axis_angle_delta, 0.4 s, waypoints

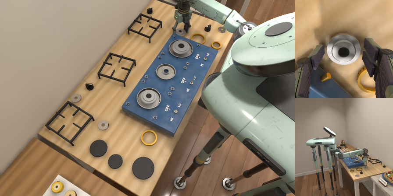R 704 -293 29, 0 0 -100, -28 -96 0, 71. Base. Camera 59 518 983, 38 -32 -87, -65 -76 0

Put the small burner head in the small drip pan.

position: 0.0 0.0 0.0; gripper: 5.3
base: 0.0 0.0 0.0
